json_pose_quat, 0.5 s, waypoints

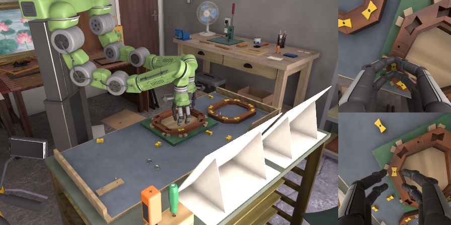R 594 -200 986, 1 0 -100, -48 88 0, 32, tips 19 -24 147, 18 24 146, -18 24 146, -18 -24 146. L 606 31 944, 1 -1 -100, -29 -96 1, 0, tips 18 5 146, 18 -6 146, -18 -5 145, -18 5 145. Base. Camera 758 -1353 1633, -17 87 -46, 98 18 -2
{"right": {"position": [0.594, -0.200, 0.986], "rotation": [0.003, -0.248, 0.969, -0.001], "gripper": 0.032, "thumb": [0.019, -0.024, 0.147], "index": [0.018, 0.024, 0.146], "middle": [-0.018, 0.024, 0.146], "ring": [-0.018, -0.024, 0.146]}, "left": {"position": [0.606, 0.031, 0.944], "rotation": [0.004, 0.989, -0.149, 0.006], "gripper": 0.000, "thumb": [0.018, 0.005, 0.146], "index": [0.018, -0.006, 0.146], "middle": [-0.018, -0.005, 0.145], "ring": [-0.018, 0.005, 0.145]}, "base": [0.000, 0.000, 0.000]}

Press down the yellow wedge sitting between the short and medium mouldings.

{"right": {"position": [0.596, -0.200, 0.984], "rotation": [0.001, -0.248, 0.969, -0.001], "index": [0.018, 0.024, 0.147]}, "left": {"position": [0.604, 0.033, 0.925], "rotation": [0.003, 0.989, -0.149, 0.000], "thumb": [0.018, -0.014, 0.136], "index": [0.018, 0.021, 0.130], "middle": [-0.018, 0.022, 0.131], "ring": [-0.018, -0.022, 0.131]}}
